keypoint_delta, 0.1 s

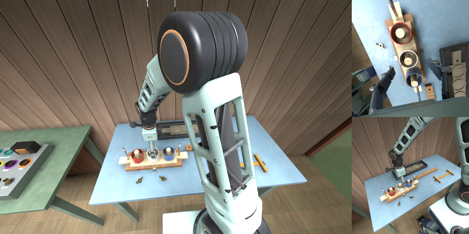R -118 579 395, -1 100 3, -10 -3 99, 102. Base. Camera 718, 0 67 74, 100 0 0

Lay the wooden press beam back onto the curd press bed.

R540474512496498538504502458 B500500500
